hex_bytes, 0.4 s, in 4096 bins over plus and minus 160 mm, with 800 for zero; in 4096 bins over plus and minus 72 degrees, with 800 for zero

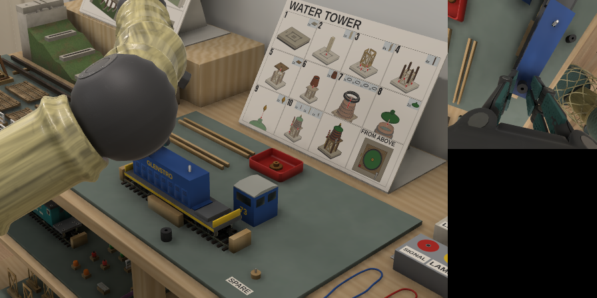R -140 608 1214, 0 100 -1, -64 0 -77, 28. Camera 734, 0 46 89, 100 1 0

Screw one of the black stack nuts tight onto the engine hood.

7FD8017F87FD7F92F0BFA
